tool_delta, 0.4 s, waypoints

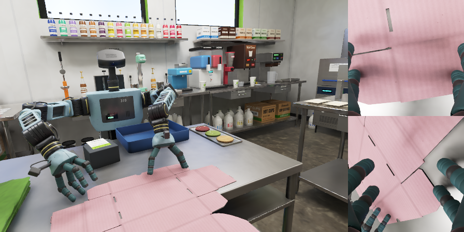R -294 344 550, 65 71 -29, -65 71 28, 69, tips 19 -43 131, 19 43 131, -19 43 131, -19 -43 131. L -41 367 691, 13 88 -45, -96 0 -28, 112, tips 19 66 131, 19 -66 131, -19 -67 131, -19 67 130. Base. Camera 390, -1 24 97, 100 5 0

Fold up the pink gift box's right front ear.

R490486499500500500501t500500500i500500500m500500500r500500500 L496500507500500500500m500503501r500497501 B500500500
